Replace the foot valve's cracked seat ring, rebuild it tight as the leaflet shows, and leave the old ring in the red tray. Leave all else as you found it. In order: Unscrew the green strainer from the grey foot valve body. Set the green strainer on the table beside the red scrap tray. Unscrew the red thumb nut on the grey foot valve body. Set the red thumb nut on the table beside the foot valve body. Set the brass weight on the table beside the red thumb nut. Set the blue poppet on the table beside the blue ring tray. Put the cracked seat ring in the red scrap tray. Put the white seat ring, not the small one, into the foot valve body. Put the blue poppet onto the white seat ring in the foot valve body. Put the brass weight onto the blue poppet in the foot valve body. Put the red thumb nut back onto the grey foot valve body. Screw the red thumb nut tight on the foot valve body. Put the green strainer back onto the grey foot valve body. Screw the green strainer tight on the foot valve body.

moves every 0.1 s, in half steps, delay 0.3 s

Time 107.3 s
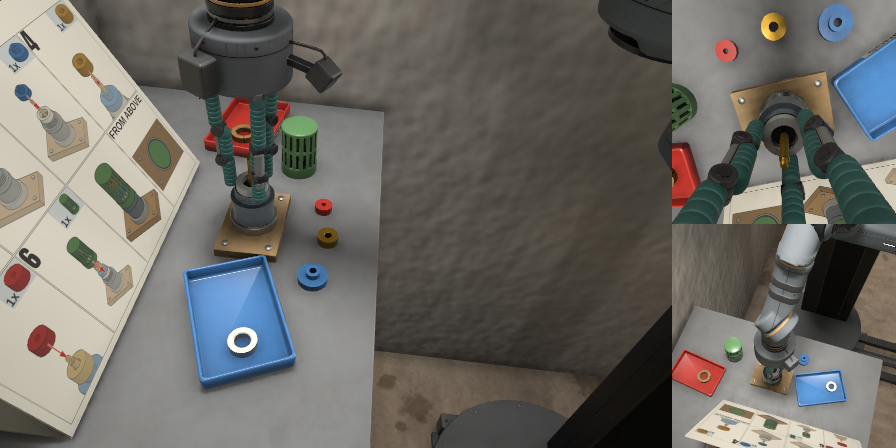C544 R482595367500600500542500409040e512472358

R500498500
R500486500
R500468500
R500444500
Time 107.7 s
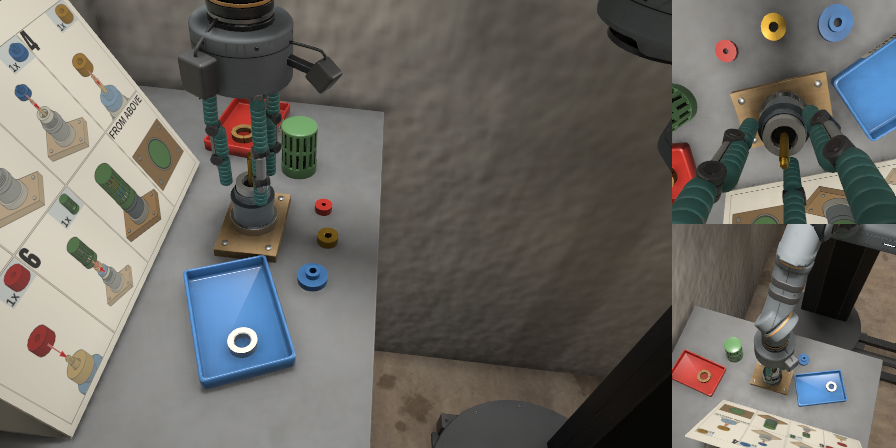C544 R482595367500600500542500409050e512472358

R500426500500500500503
R505426495500500500503
R514442487
R528466470
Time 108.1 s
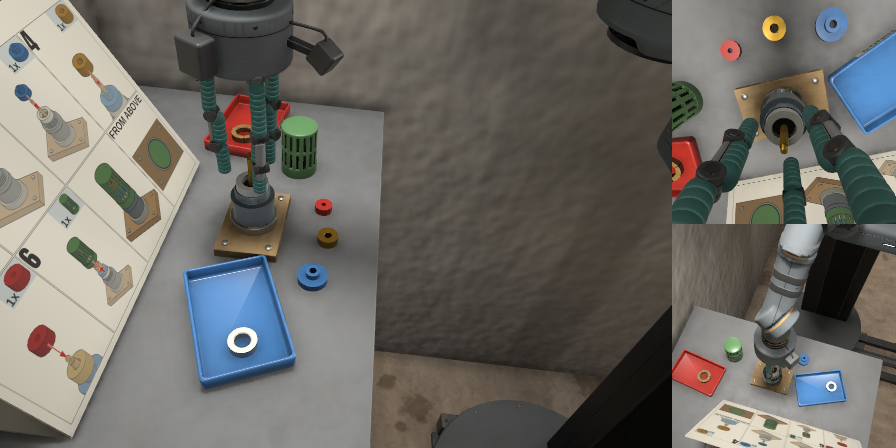C544 R482586367500600500542500409050e518464356

R548486450
R562496435
R567502430
R561520437
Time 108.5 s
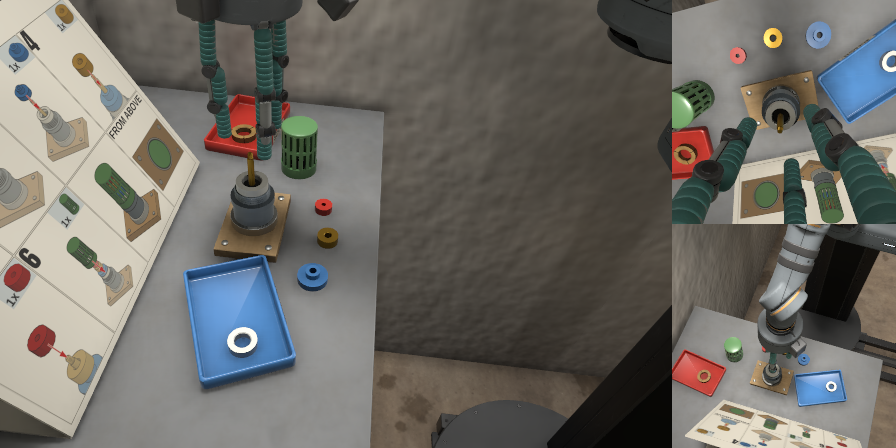C544 R486575362499600500542500409053e525457351

R550540451
R528566470
R514584487
R505584495
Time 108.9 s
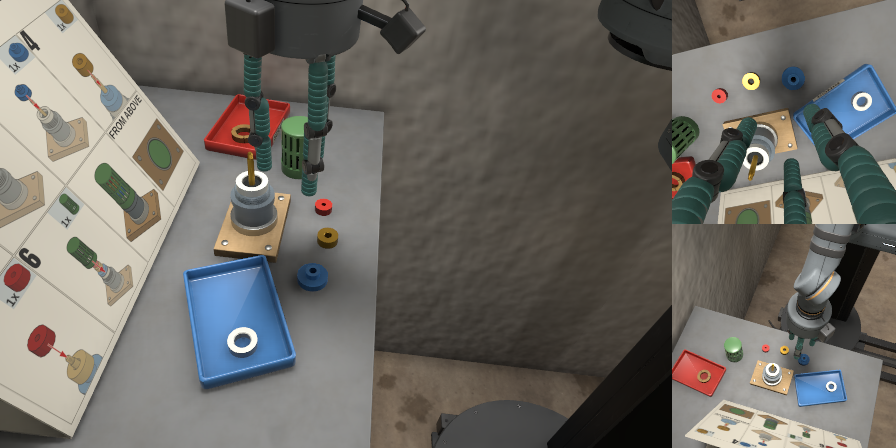C544 R499578348499600501542501409053e528454343

R500568500
R500548500
R502530500
R500514500
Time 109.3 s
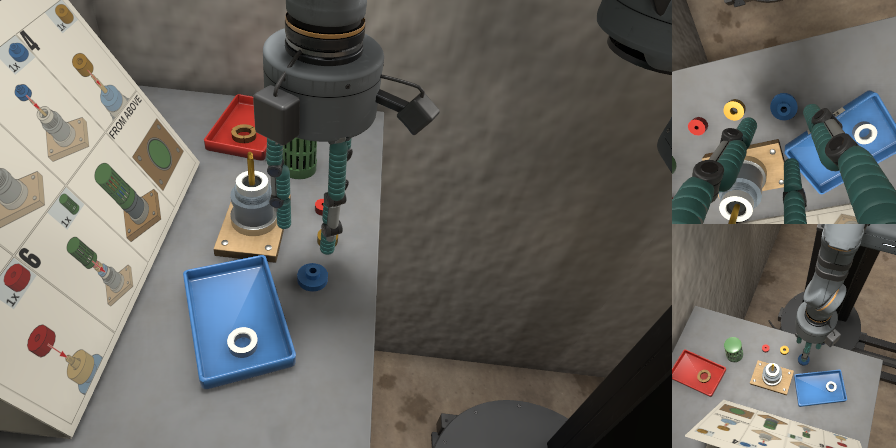C544 R502595345500600500542500409053e514465343

hold
hold
hold
R502518500
